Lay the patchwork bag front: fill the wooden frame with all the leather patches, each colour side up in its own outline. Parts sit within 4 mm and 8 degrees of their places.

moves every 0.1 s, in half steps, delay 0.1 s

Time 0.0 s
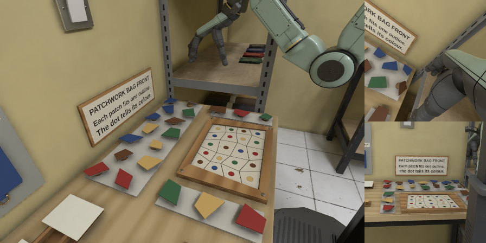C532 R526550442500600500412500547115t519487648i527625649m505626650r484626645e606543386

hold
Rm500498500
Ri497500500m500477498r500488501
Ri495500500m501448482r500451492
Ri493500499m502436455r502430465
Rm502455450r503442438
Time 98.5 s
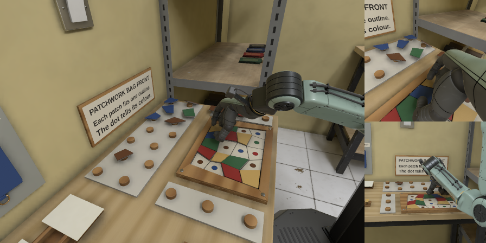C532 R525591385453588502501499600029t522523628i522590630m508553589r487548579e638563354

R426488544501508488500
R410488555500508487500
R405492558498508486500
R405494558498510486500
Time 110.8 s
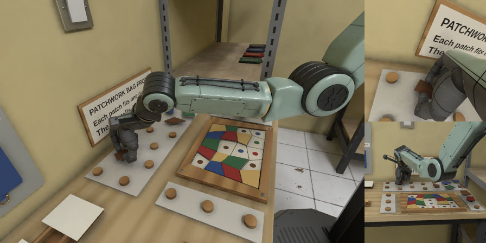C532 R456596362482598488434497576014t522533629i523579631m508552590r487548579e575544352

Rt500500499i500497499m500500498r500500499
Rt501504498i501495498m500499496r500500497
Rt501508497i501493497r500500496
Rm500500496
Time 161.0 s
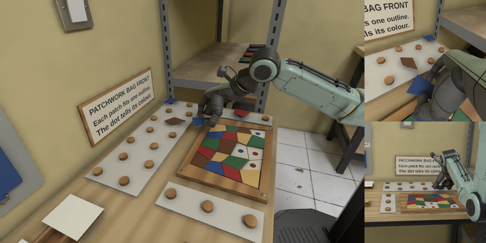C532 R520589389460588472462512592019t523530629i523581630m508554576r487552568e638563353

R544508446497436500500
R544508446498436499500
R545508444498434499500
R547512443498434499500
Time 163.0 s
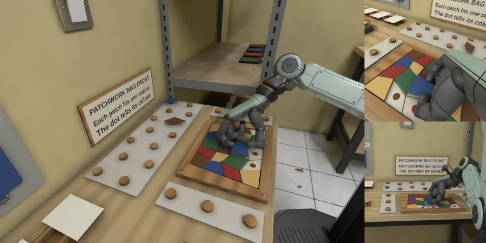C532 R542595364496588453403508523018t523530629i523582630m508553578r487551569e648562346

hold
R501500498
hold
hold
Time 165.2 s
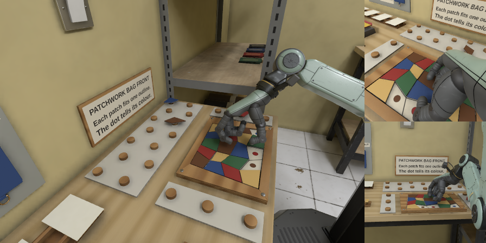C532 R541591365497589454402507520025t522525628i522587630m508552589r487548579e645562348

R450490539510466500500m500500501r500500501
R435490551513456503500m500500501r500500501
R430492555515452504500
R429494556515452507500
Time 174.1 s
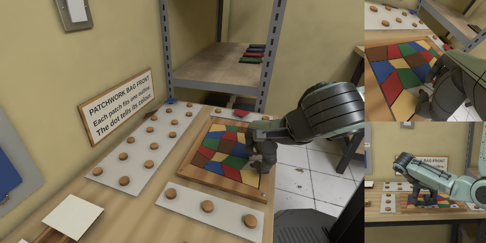C532 R548594348491600503499497600013t522534629i523579631m508553590r487549580e635548354

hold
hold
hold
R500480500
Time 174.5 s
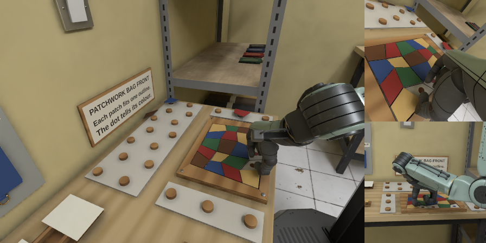C532 R548594349492600502498497600013t522534629i523579631m508553590r487549580e635548354

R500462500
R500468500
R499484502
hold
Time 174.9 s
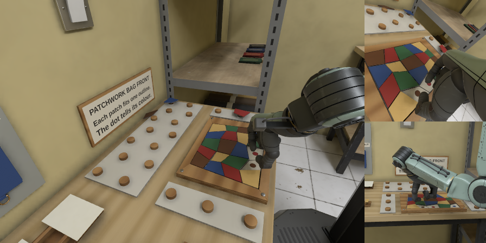C532 R548588349492600502498498600013t522534629i523579631m508553590r487549580e634548354

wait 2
Rt500499501i499502502
Rt501492510i498511512
Rt501478518i496528518
Rt498463517i497536514
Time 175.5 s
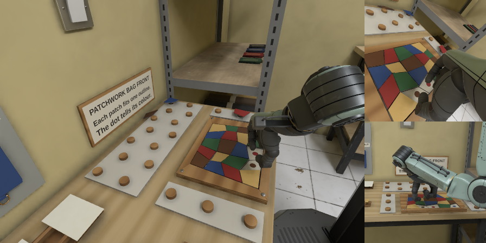C532 R548588349492600502498498600022t523528636i521587640m508553590r487549580e634548354

Rt500465508i499529505
Rt499477501
Rt498490498i501507498
hold
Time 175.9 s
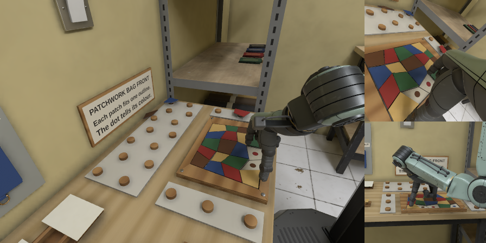C532 R548588349492600502498498600080t522489648i519623649m508553590r487549580e634548354

hold
R496494505t500505501i500497500
R489490511499500502500t500508501i500494500
R476490525498502503500t500511501i500493499
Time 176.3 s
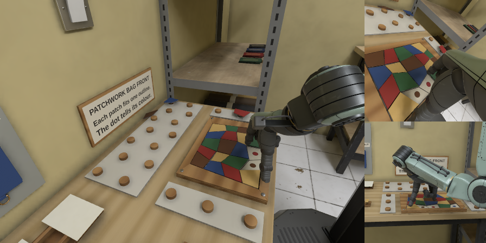C532 R547587350491600502498498600074t520491648i520616651m508553590r487549580e633548354

R466494534499504504500t500510501i500493499
R458494541500504507500i499493499
R455494546500502507500t500504499i500491500
R453494547500502507500t500503498i500490500
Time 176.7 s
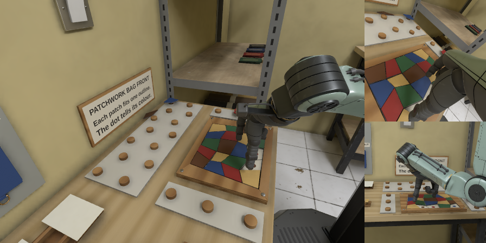C532 R538586359488599501501499600058t520502649i520606650m508553590r487549580e630548353

R455496546500504507500t500506499i500490500
R455496546500504507500t500508500i500490500
R455496546498504509500t500510500i500489500
R455498546500504507500t500511500i500489500
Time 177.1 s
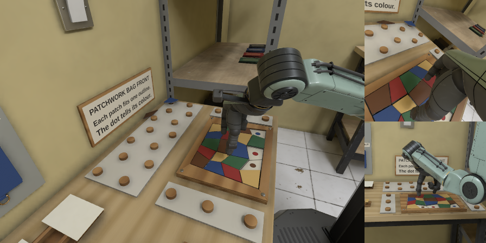C532 R528585369482598499504501600043t520511649i520592650m508553590r487549580e624547352

R455498546500504507500t499510500i500489500
R452498546500504507500t500510500i501489500
R455498546500504507500t500510500i501489500
R455500546500504507500t500511500i501489500
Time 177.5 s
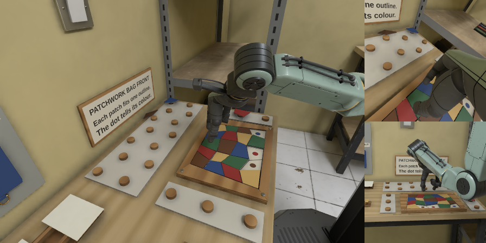C532 R519585378479598499506502600025t519522649i520580650m508553590r487549580e616546353

R455500546500504507500t500511500i500495500
R455500546501504508500t500511500i500495500
R455500546501504508500t500511500i500496500
R455502546500504507500t500501499i500498499
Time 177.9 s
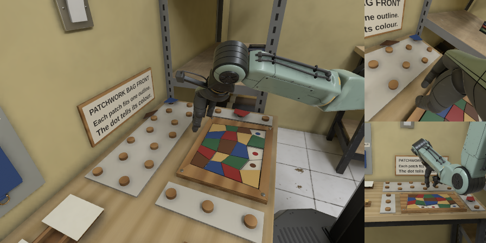C532 R508585388473596499509503600007t519536649i521572650m508553590r487549580e608545355

R456502544500504507500t500505498i501493498m500500498r500500498
R453502545500504507500t500503500i500499500m500499500r500499500
R455504546500504507500t500503501i500501501m500500501r500500501
R455504546501504508500t500502501m500500501r500500501
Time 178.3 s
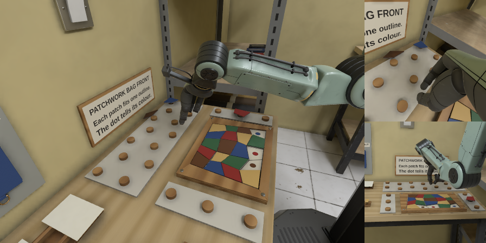C532 R498585398469595499512505599000t520541648i522567650m508552589r487548579e600542358

R455504546501504508500t500503499i500498499
R455504546502506507500t500502500i500501500
R456506544502506507500i500501500
R456506544502504507500
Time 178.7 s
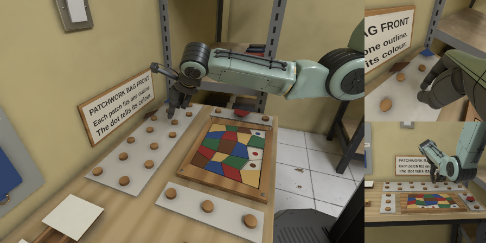C532 R487586408464593501515505599000t520543649i522568650m508552590r487548580e591538362

R454506543502504507500
R453506545502506507500
R455508546504508505500
R457508543505508506500
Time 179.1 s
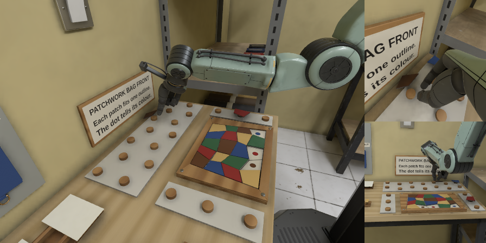C532 R477588419460592504519504598000t520543649i522569650m508552590r487548580e580532367

R462510536506506505500
R475510523506504502500
R486508512504504501500
R494506505503502502500
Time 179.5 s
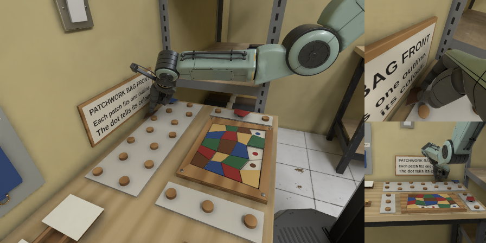C532 R470590426458590509523501597000t520543649i522569650m508552590r487548580e573526369

hold
hold
hold
R503504500493512500500
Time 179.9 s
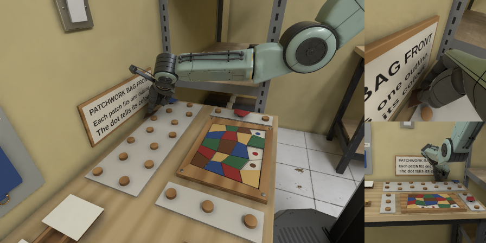C532 R469591426457590510523500597000t520543649i522569650m508552590r487548580e573526369

R504508501487520500500
R502508501490514503500
R502508501
R500504500
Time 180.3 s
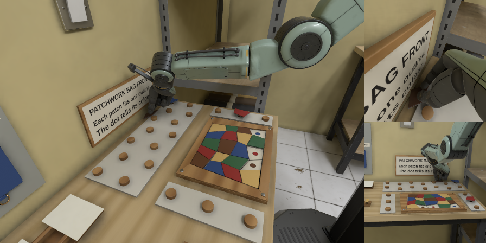C532 R470592426457590508533507594000t520543649i522569650m508552590r487548580e570523370

R500506500
R503506500501500498500
R506504502502502497500t499499500
R511504506504502498500i499501501
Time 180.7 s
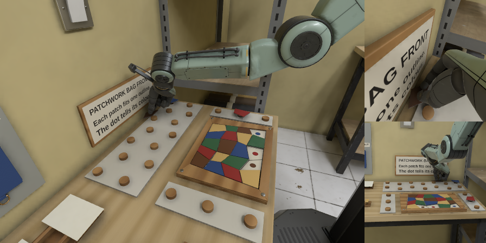C532 R470592427458590509533506594000t520543649i522569650m508552590r487548580e569523370

R515504507506502499500
R520504507506504499500
R520504510504504498500
R521504511501504498500t499500499
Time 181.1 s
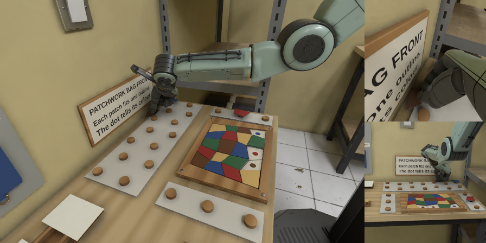C532 R473592428458590513535503594000t520543649i521569651m508552590r487548580e572525370

R521504511500504500500
R521504511500506500500
R521504511
R520504510500506500500
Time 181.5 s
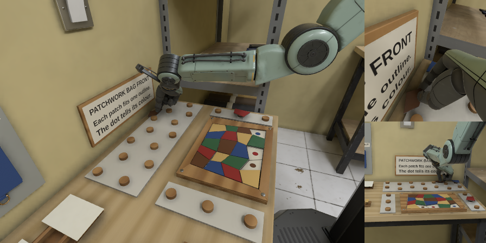C532 R478592431459590515538502592000t519543648i522569650m508552590r487548580e575528370

R517504511t500500501i499502500
R511502509
R506500505498502499500i500501500
R504500501
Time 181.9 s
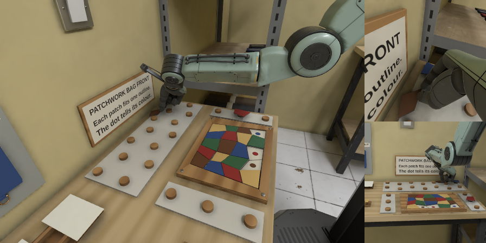C532 R481593433459590516540502591000t519543649i521570650m508552590r487548580e577529371

Ri500499500
hold
hold
R500494500
R497490498503500500500
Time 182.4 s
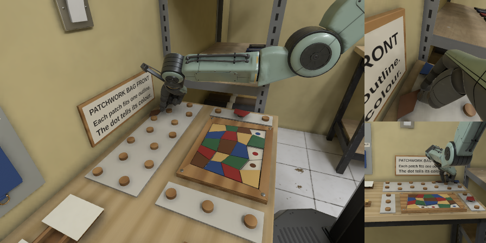C532 R481593433459590516541503591000t519543649i521569650m508552590r487548580e577529371

R486488489504496498500
R473490482504494498500
R466498479506492499500
R467504480506492499500
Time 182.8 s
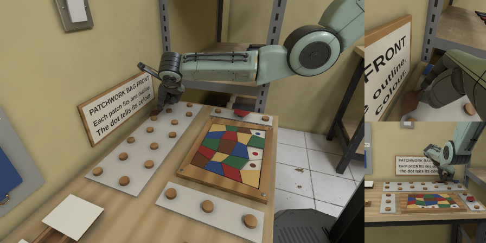C532 R476591430460590517537499593000t519543649i521569650m508552590r487548580e574527369

R480508487
R495508496
R500508500
R502508501
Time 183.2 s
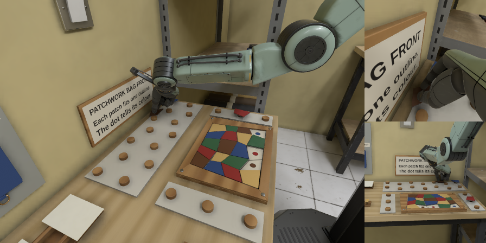C532 R474592428459590517535498593000t519543649i521569650m508552590r487548580e571525369

R503508502
R505508504500502500500
R510508507500506500500
R514508511501506498500
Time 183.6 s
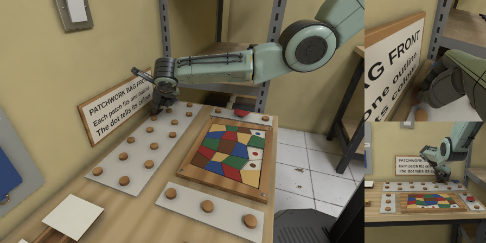C532 R474592428459589518536498593000t520543649i521569650m508552590r487548580e572525369

R517508513500508497500
R520508513498508499500t498500499
R519506512500508500500t497500499
R517506511501508498500
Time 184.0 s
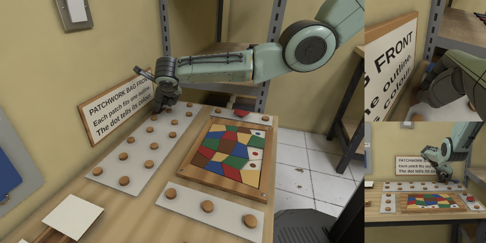C532 R477592431460590519541499591000t522543648i521569650m508552590r487548580e573526370

R511506509t496500500
R508506506
hold
R503506500498502499500
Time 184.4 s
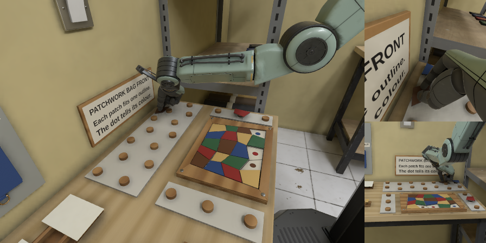C532 R479592433461590521544498590000t520544648i521569650m508552590r487548580e573526370

Rt497499501
hold
R503506500501500498500t496498501
R502506497501502498500
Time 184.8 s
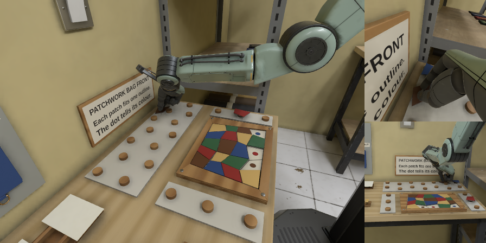C532 R479592432461590521545498590000t520545649i521569650m508552590r487548580e573526370

R502506491501506498500t496497500
R500506487500508500500
R500506487498508499500t497496500
R500506490500506497500
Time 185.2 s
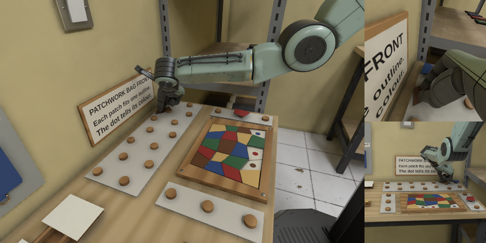C532 R479592430462590523550498587000t518544648i521569650m508552590r487548580e571524369

R500506493501504498500t498496501
R501500496500502500500t498496501
R501494498
R500482500t499497501
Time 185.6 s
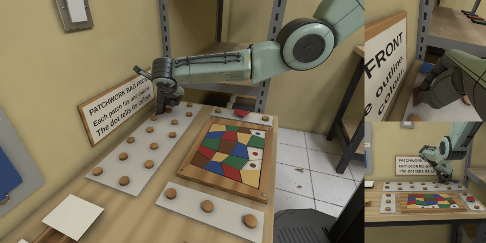C532 R479592430463590524551498586001t517541649i521569650m508552590r487548580e570524369

R500472500t501500500
R500480500t502502500
hold
Rt502502500
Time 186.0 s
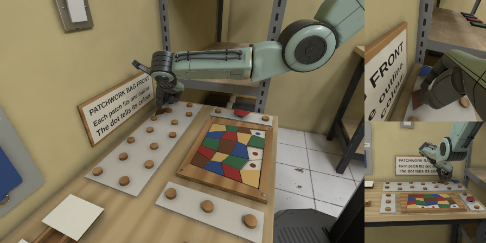C532 R479588430463590524551498586000t518542649i521569650m508552590r487548580e571525368

R500500500
hold
hold
R500496500
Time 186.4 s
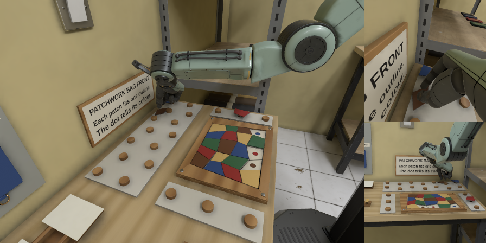C532 R479588430463590524551498586000t520543649i521569650m508552590r487548580e571525368

R500494500
R500494500
R500494500
hold
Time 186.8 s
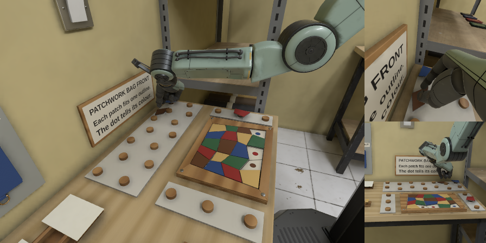C532 R479586430463590524551498586000t520543649i521569650m508552590r487548580e571525368

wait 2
Rt500499500i500503501
Rt499487502i498517503
Rt500471503i498533502
Rt500456500i498541499
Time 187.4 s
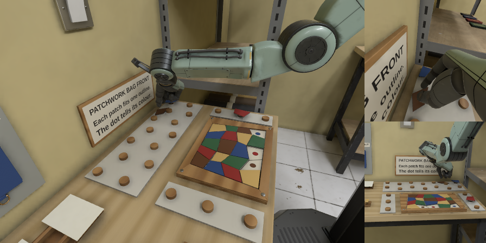C532 R479586430463590524551498586021t519530651i520587653m508552590r487548580e571525368

Rt501462497i500537495
Rt501476497
Rt500486497i500511497
Ri500504499
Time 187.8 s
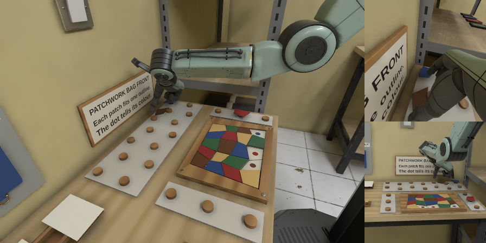C532 R479586430463590524551498586076t520492649i520623649m508552590r487548580e571525368

hold
hold
R500496500
R500484500e497480500
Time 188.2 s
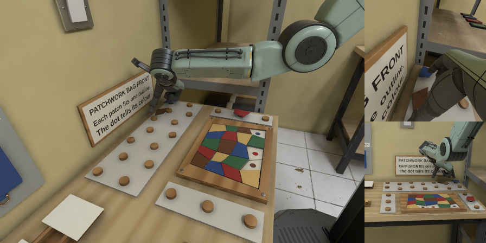C532 R479586430463590524551498586083t519487648i519625648m508552590r487548580e571525368

R500466500e497462500
R500452500e500456500
R503448500e501460498
R501450498e500458500
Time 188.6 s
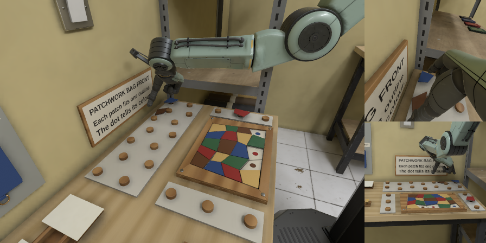C532 R479575430463590524551498586083t519487648i519625648m508552590r487548580e572517368

R500456500e497456500
R500462500e497456500
R500472500e497456500
R500488500
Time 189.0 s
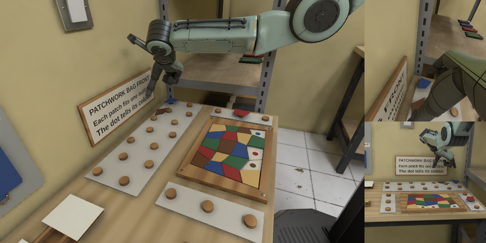C532 R479568430463590524551498586083t519487648i519625648m508552590r487548580e571507368

hold
R500500500
hold
hold
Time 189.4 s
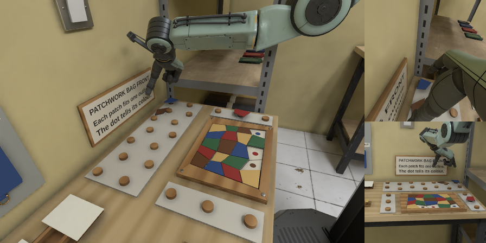C532 R479568430463590524551498586083t519487648i519625648m508552590r487548580e571506368

R500502500500498500500t500501501i500498501
R500504500500496500500t500505501i500495501
R500508500498492499500t500508501i500492501
R499512502498486499500t500510501i500491501
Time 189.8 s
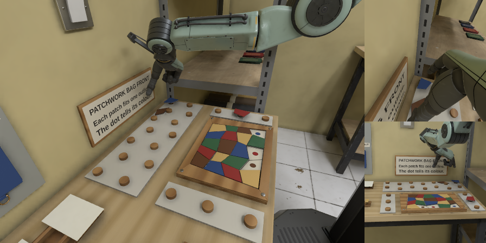C532 R479569430463590522548498588076t519491648i520619650m508552590r487548580e572507368

R499518502500482500500t500510500i500491500
R499520502501482498500i500490500
R499518502500482497500t500504498i500490500
R499518502498480499500t500503498i500490496
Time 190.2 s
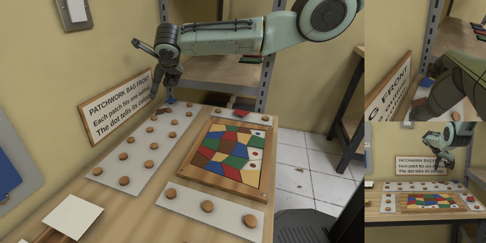C532 R479573430461591517535498594058t519502649i520606650m508552590r487548580e576510369

R499520502500480500500t500506500i500490491
R499520502500482500500t500508500i501490486
R498518503498482499500t500509495i502491485
R499518502498482499500t501511487i501496492
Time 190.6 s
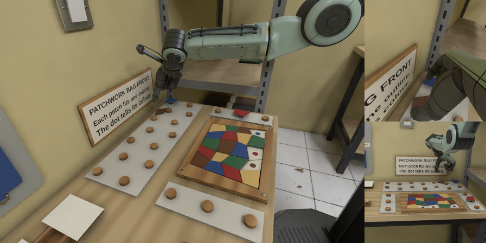C532 R478577430460591510521498598042t520511648i521591635m508552590r487548580e580512370

R499518502500480500500t502511482i501497495
R499518502501480498500t502509485i501497498
R499518502501482498500t501504492
R499520502498482499500t500503498i500499500
